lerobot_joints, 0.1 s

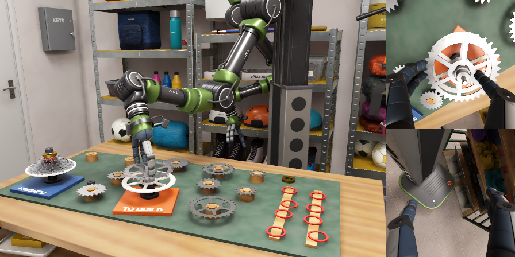R joints 2 -48 121 0 -100 -62, 92 -142 844, -4 56 -82, 63 66 42, 126, tips 0 -75 146, 12 74 147, -12 74 147. L joints 34 30 78 -38 -98 -115, 506 591 1006, -6 -5 -100, -34 94 -3, 90, tips 0 54 146, 12 -53 147, -12 -53 147. Torso joints 728. Base. Camera 427 1541 1352, -6 -97 -24, -100 7 -2
{"right_j1.pos": 2.1, "right_j2.pos": -47.9, "right_j3.pos": 121.5, "right_j4.pos": -0.2, "right_j5.pos": -99.5, "right_j6.pos": -61.8, "right_grip.pos": 100, "right_thumb_x.pos": 0.0, "right_thumb_y.pos": -74.9, "right_thumb_z.pos": 145.6, "right_index_x.pos": 11.5, "right_index_y.pos": 73.7, "right_index_z.pos": 146.7, "right_middle_x.pos": -11.5, "right_middle_y.pos": 73.7, "right_middle_z.pos": 146.7, "left_j1.pos": 34.2, "left_j2.pos": 29.9, "left_j3.pos": 77.7, "left_j4.pos": -38.4, "left_j5.pos": -97.9, "left_j6.pos": -115.0, "left_grip.pos": 71, "left_thumb_x.pos": 0.0, "left_thumb_y.pos": 54.1, "left_thumb_z.pos": 145.7, "left_index_x.pos": 11.5, "left_index_y.pos": -53.0, "left_index_z.pos": 146.9, "left_middle_x.pos": -11.5, "left_middle_y.pos": -53.1, "left_middle_z.pos": 146.7, "t1.pos": 727.6, "forward.pos": 0.0, "left.pos": 0.0, "turn_left.pos": 0.0}

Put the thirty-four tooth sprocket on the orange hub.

{"right_j1.pos": 2.2, "right_j2.pos": -47.9, "right_j3.pos": 121.5, "right_j4.pos": -0.2, "right_j5.pos": -99.5, "right_j6.pos": -61.9, "right_grip.pos": 100, "right_thumb_x.pos": 0.0, "right_thumb_y.pos": -74.8, "right_thumb_z.pos": 145.6, "right_index_x.pos": 11.5, "right_index_y.pos": 73.6, "right_index_z.pos": 146.8, "right_middle_x.pos": -11.5, "right_middle_y.pos": 73.6, "right_middle_z.pos": 146.8, "left_j1.pos": 34.2, "left_j2.pos": 29.9, "left_j3.pos": 77.8, "left_j4.pos": -38.5, "left_j5.pos": -98.0, "left_j6.pos": -115.0, "left_grip.pos": 59, "left_thumb_x.pos": 0.0, "left_thumb_y.pos": 49.4, "left_thumb_z.pos": 146.0, "left_index_x.pos": 11.5, "left_index_y.pos": -49.4, "left_index_z.pos": 147.1, "left_middle_x.pos": -11.5, "left_middle_y.pos": -48.6, "left_middle_z.pos": 146.9, "t1.pos": 727.6, "forward.pos": -0.1, "left.pos": 0.1, "turn_left.pos": 0.0}
